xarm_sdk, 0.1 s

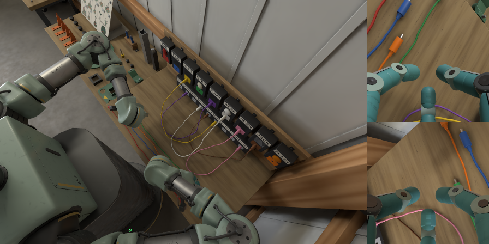R 384 -297 124, 33 -53 -78, -36 69 -63, 22, tips 0 -20 147, 16 10 147, -16 10 147. L 399 159 112, 21 48 -85, 32 79 52, 23, tips 0 20 147, 17 -10 146, -17 -9 147. Base. Camera 298 -285 894, 28 30 -91, 76 -65 2
right.set_servo_cartesian([384.2, -297.0, 124.0, -141.3, 2.1, -150.8])
right.set_gripper_position(134)
right.move_thumb(0.0, -19.6, 146.7)
right.move_index(16.3, 9.5, 146.7)
right.move_middle(-16.3, 9.8, 146.5)
left.set_servo_cartesian([398.6, 158.5, 112.2, 148.5, 0.8, 157.6])
left.set_gripper_position(138)
left.move_thumb(0.0, 19.7, 146.9)
left.move_index(17.1, -9.7, 146.4)
left.move_middle(-16.8, -9.2, 146.7)
base.move(0.0, 0.0, 0.0)

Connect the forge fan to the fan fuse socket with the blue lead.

right.set_servo_cartesian([351.5, -316.3, 101.5, -141.0, 1.0, -161.8])
right.set_gripper_position(143)
right.move_thumb(0.0, -20.1, 147.2)
right.move_index(17.1, 10.1, 147.0)
right.move_middle(-17.1, 10.4, 146.8)
left.set_servo_cartesian([368.3, 181.0, 98.5, 144.9, 0.5, 169.6])
left.set_gripper_position(145)
left.move_thumb(0.0, 20.0, 147.1)
left.move_index(17.8, -10.3, 146.7)
left.move_middle(-17.6, -9.5, 147.0)
base.move(-0.1, 0.0, 0.0)
